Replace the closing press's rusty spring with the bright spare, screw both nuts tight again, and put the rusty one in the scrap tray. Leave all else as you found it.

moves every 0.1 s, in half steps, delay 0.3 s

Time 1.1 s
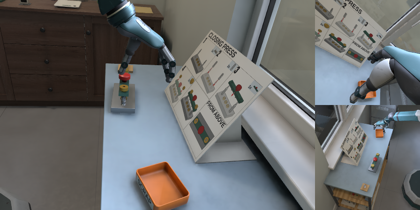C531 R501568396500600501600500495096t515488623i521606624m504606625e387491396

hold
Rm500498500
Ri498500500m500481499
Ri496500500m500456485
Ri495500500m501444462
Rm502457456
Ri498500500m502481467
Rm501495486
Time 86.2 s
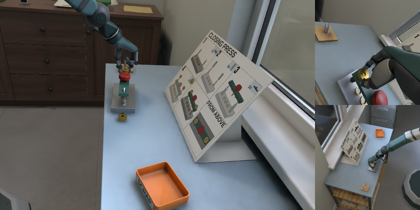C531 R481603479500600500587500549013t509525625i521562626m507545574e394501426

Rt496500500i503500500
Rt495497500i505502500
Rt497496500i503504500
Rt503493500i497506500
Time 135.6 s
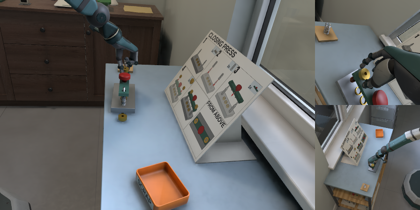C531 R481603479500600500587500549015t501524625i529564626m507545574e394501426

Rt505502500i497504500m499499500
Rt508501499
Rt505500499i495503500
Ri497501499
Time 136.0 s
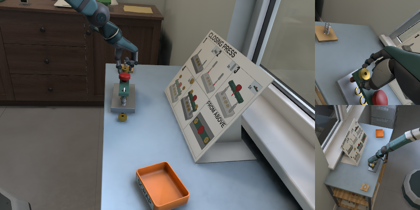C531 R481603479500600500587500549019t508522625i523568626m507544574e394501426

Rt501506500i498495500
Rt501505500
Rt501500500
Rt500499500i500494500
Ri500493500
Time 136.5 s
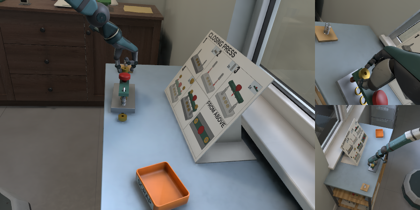C531 R481603479500600500587500549020t515522624i516571625m506544574e394501426

Ri500493500
Rt500503499i500497499
Rt501508499i501495498m500500499
Rt501512498i502491497m500500497
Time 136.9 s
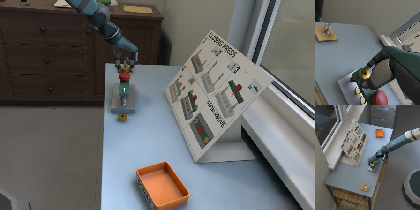C531 R481603479500600500587500549017t515522625i515564626m506544574e394501426

Rt501513498i502489497
Rm500500497
Ri501488496m500500497
Rm500500497
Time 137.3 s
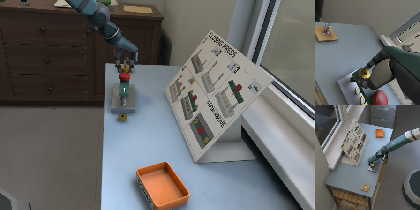C531 R481603479500600500587500549015t515523625i516563626m506544572e394501426

Rm500500497
hold
Rt501512497i502489497m500500497
hold
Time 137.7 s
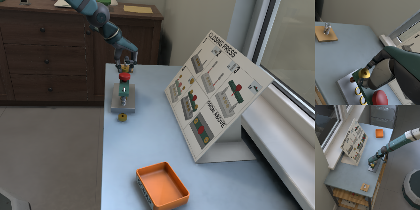C531 R481603479500600500587500549015t515523625i515562625m506544569e394501426

hold
Rm500500497
hold
hold
Rm500501499
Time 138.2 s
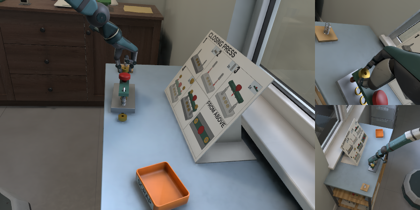C531 R481603479500600500587500549014t515524624i516563626m506544566e394501426

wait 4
Rt501505499i501495499m500500501
Rt500496500i500504500m500500502
Rt500495500i500505500m500500503
Ri499504500m500500503
Rt502498500
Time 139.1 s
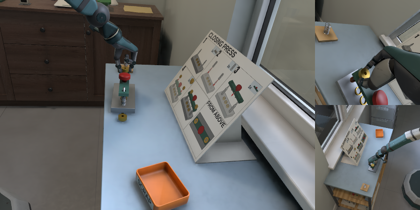C531 R481603479500600500587500549016t515523624i516563626m506545563e394501426

Rm500500502
Rt502501500i500499500
Rt500506499i500494499m500500502
Rt500512499i501488498
Rt500515498i502485497
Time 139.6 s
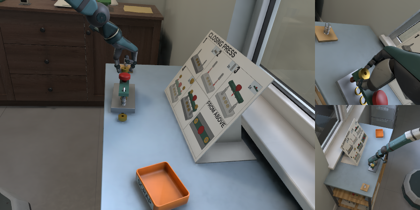C531 R481603479500600500587500549022t517519624i515568626m506545567e394501426

Rt497513498i502487497m500500501
hold
Rt496513497i503487496
Rt496514497i504487496
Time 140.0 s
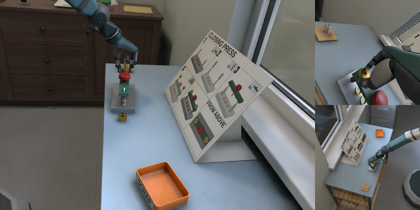C531 R481603479500600500587500549015t517524624i515563626m506545568e394501426

Ri505486496
Rt497515498i505486496m500500501
Rt498516498i503485496
Rt499517498i501485496
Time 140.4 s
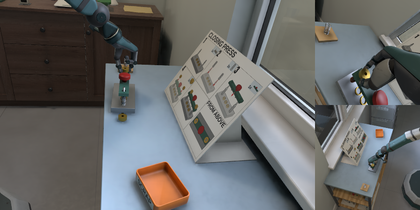C531 R481603479500600500587500549014t511524624i518562626m506545569e394501426

hold
Rt497502500i504498500
Rt496499500i505501500
Rt497498500i504502499
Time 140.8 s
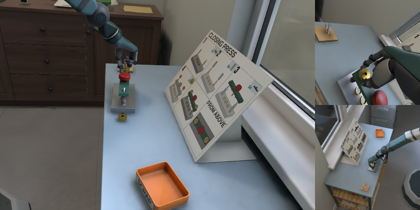C531 R481603479500600500587500549008t503528624i527559626m506545570e394501426

Rt501495500i499505499
Rt509493500i492507500
Rt515492500i486508500
Rt516495500i486505500
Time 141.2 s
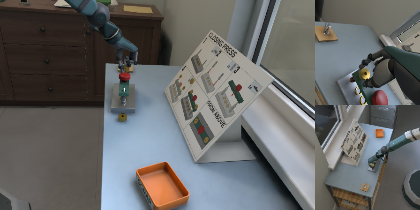C531 R481603479500600500587500549009t499527624i532559626m506545570e394501426

Rt510501500i491499500
Rt505508499i497491499
Rt501514498i501485498
Rt498513498i502486497
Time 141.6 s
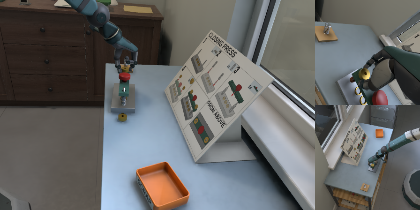C531 R481603479500600500587500549021t514520624i517567625m506545570e394501426

hold
Rt498512497i502487496
Rt498513497i502487496
Rt498513497i503487496
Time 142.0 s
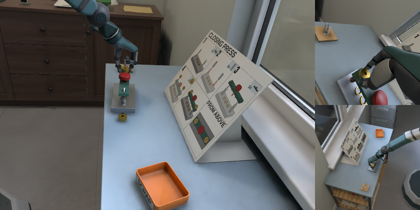C531 R481603479500600500587500549015t515524624i516563626m507545570e394501426

hold
Rt498514498i503487496
Ri502487496
Ri502487496
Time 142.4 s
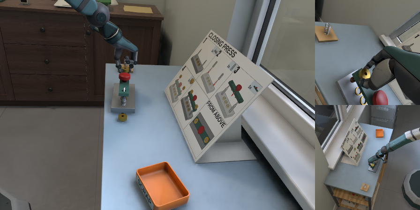C531 R481603480500600500587500549014t512524624i517562626m507545570e394501426

Rt499501500i502499500
Rt499498500i502502500
Rt499496500i502504500
Rt500496499i500504499
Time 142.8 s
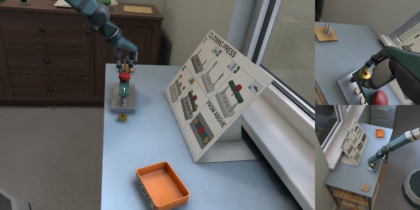C531 R481603480500600500587500549013t508525625i521562626m507545570e394501426

Rt503497500i497503500
Rt507497500i493503500
Rt509498500i493502500
Rt507501500i495499500
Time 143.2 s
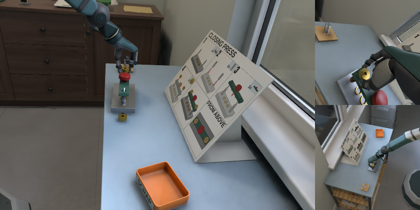C531 R481603479500600500587500549019t507521624i523565626m507545570e394501426

Rt504507499i499493499
Rt501513498i501487497
Rt501515498i502485497
Rt497513498
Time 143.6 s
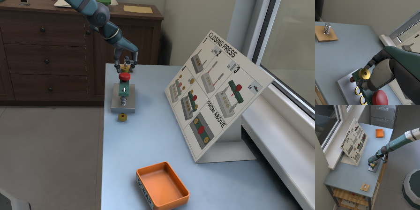C531 R481603479500600500587500549021t516520624i515567626m507545570e394501426

Ri502487497
hold
hold
hold
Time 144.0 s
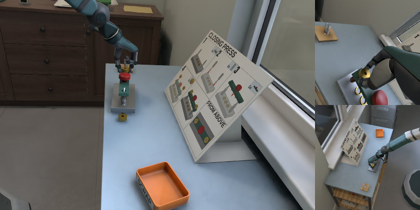C531 R481603479500600500587500549015t515524624i516563626m507545570e394501426

Rt500512497
Rt499513497
hold
Ri502487496
Rt502510498i501491497
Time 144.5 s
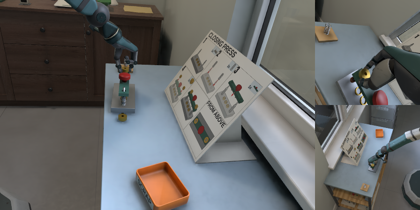C531 R481603480500600500587500549015t513524624i516563626m507545570e394501426

Rt502502500i501499499
Rt501496500i500505500
Rt500496500
Rt500496500
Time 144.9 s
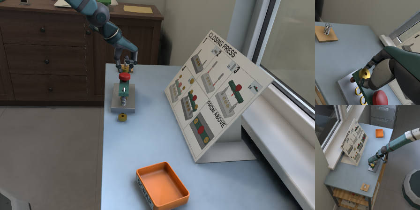C531 R481603480500600500587500549015t512524624i517562626m507545570e394501426

Rt501498500i499501500
hold
Rt500501500i500501500
Rt500502500i499502500m500500502
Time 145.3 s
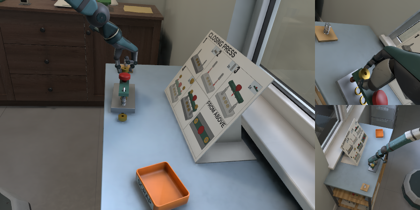C531 R481603479500600500587500549021t514520624i517567626m507545570e394501426

Rt501503500i499504499
Rm500500502
Rt501506500i500493500m500499503
Ri500496500
R500498500t500501500i500495500
Ri500493500
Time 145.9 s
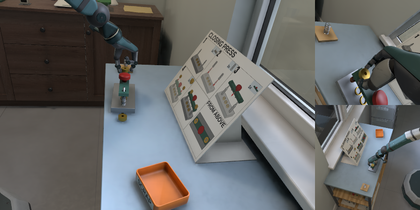C531 R481603479500600500587500549021t515522624i515570625m507545572e394501426

Ri500495500
Rt500503499i500498499
Rt501508499i501497498m500500499
R500496500t501512498i501493498m500500497
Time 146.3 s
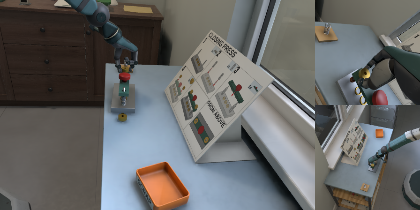C531 R481603479500600500587500549016t515523625i515565626m507544574e394501426

R500492500t501513497i501490497
R500486500m500500497
R500486500i502489497m500500497
Rm500500497
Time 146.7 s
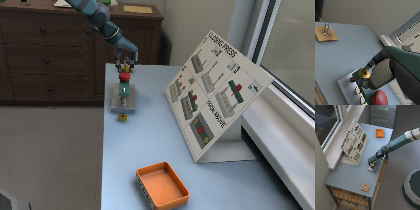C531 R481603479500600500587500549015t515524624i516564625m507544573e394501426

Rm500500497
Rm500500497
hold
R499496502t501511498m500500497
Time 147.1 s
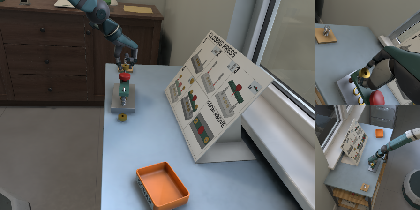C531 R481600479500600500587500549014t515525624i516564626m507544569e393500425

R500488506
R498486517500498500500m500500497
R499490535500494500500
R497500554500490500500
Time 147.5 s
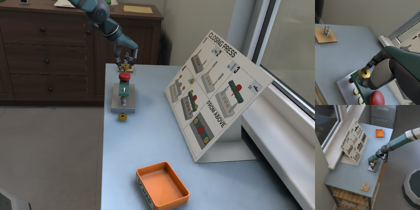C531 R481600480500600500587500549014t515525624i516564626m507544566e393500425

R495512569500490500500m500501499
R494532567500490500500
R497564544
R499584521
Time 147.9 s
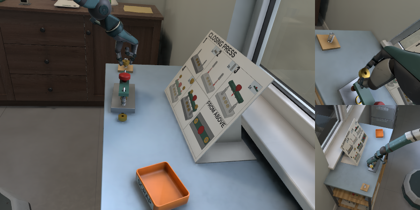C531 R481599488500600500584500554014t515525624i516564626m507544563e393502428

R498584509502498500500
R497570503
R498556500
R500540498
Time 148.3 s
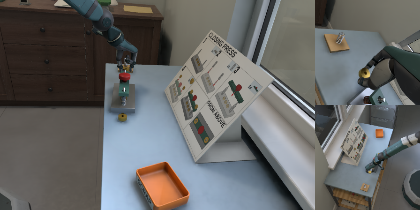C531 R481612496499600500582501557014t515525624i516564626m507545563e398509434

R500524500
R500512498500500500500
R500506500
hold
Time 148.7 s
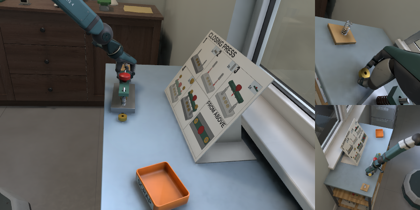C531 R480623496500600500582500557014t515525624i516563625m507545563e402516437

hold
Rt501507499i501494499
R500504498t500501500i500499500
R500502498t500498500i500502500
R500500500t500496500i500504500
R500488500502502501500t500493500i500511500m500500502
R500470498504506501500t500483499i500522499m500499506
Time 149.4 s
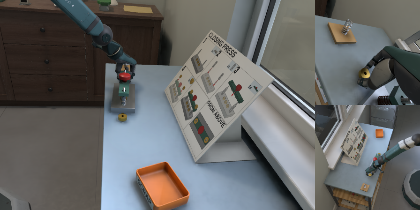C531 R480623496500600500582500557015t515524625i516563626m507545563e402516437

R499448496509510502500t500489500i499518500m500498507
R500432498511514501500t500494500i499510500m499499507
R501412496515518502500m499500506
R500400492519524503500i500499500
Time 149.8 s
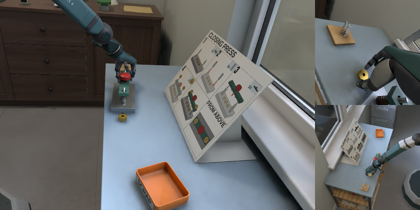C531 R480621496500600501583499555028t515516625i516574626m507544565e401514437

R500406482522528505500
R500424469522530505500
R501448456522530505500m500500501
R499466447521530503500
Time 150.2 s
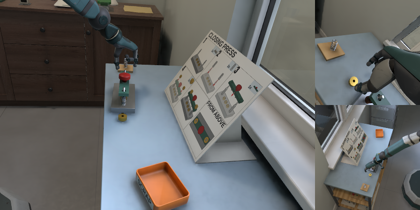C531 R480603496499599512590495544039t515510625i515584626m506543573e395505432

R499482440521530503500
R500492436521532503500
R500500434523532502500
R499504432523532502500
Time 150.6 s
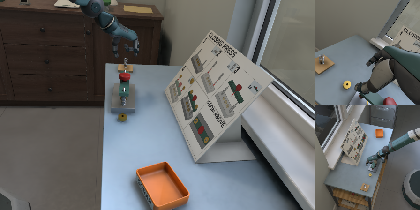C531 R480591488501596528597493522039t515510625i515584625m506544574e389497424

R499504432521530503500
R499504432521530503500
R498504433523530500500
R498506433523530500500
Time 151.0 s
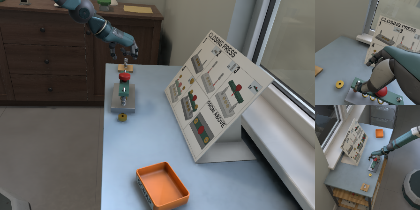C531 R480590475507590543600493498039t515510625i515584625m506544574e385493418

R499504440521526501500
R499504449519522501500
R500504461515518500500
R499502471510512500500
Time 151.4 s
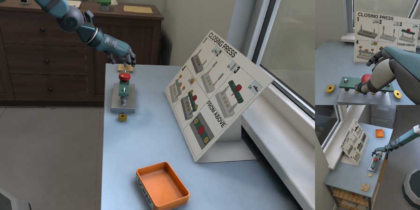C531 R480591462517582555597496475039t515510625i515584625m506544574e383490413

R500502484
hold
hold
hold
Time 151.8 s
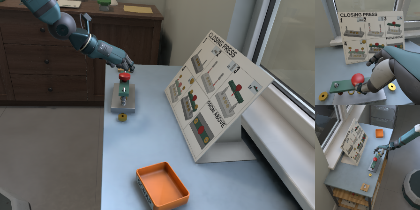C531 R480591454525575561593500463039t515510625i515584625m506544574e382489411

R503510505t500503500i500498500
R505520513500498500500i500496500m500500499
R509534520500496500500t500502500i500498500m501500500
R510540524500496500500t500502500i500496500
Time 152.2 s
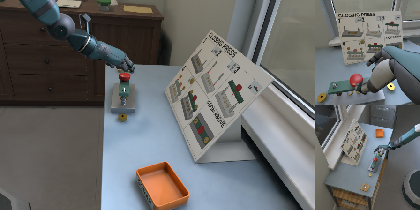C531 R480591453525575561592500462039t515510625i515584625m506544574e382489411

R508538523t500500499i500501500
R507530519500498500500i500501500
R503520512500498500500m499500500
R501514506
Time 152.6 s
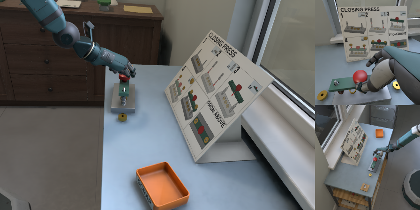C531 R482598458524575562593500464034t515512625i515580625m507544574e388493413

Rt500500501
hold
R500500500
hold
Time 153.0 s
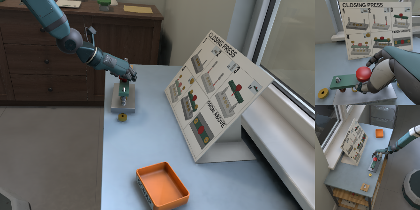C531 R482602460523575562594500465035t515512624i515581625m506543574e391496416

Rt500505500i500495500
hold
Ri500495500
Rt500504500i500495500
Rt500504500i500495500
Rt500504500i500495500
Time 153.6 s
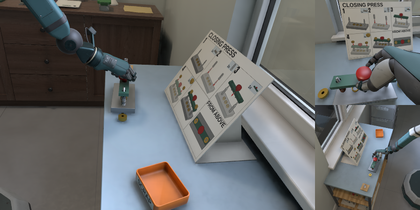C531 R482602460523575562594500465030t515516625i515578626m506543574e392496416

Rt500499500i500495500
Ri500495500
Rt500502499i500498499
Rt501510498i501494498m500500499
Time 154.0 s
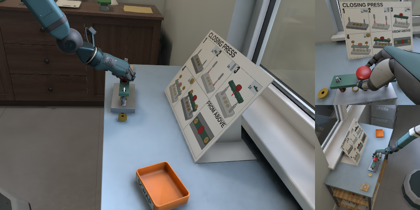C531 R482602460523575562594500465025t515518625i515573626m506543574e392496416

Rt501517497i501489497m501500497
Rt501518497i501485497
Rm500500497
R502494500m500500497
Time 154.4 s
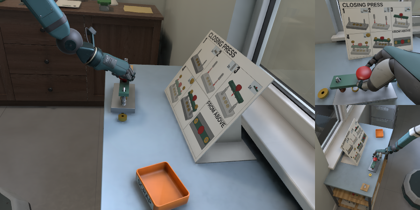C531 R482602460523575562594500465023t515519624i516571625m506543574e392496416

R502490500i502485496m500500497
R500480500m500500497
R500470500
R500462500m500500497
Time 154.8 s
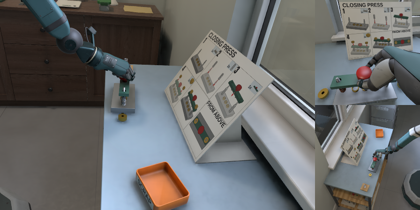C531 R483602460523575562594500465022t515520624i515570625m506544570e391496416

R500460500
R500462500
R500470500m500501497
R500482500
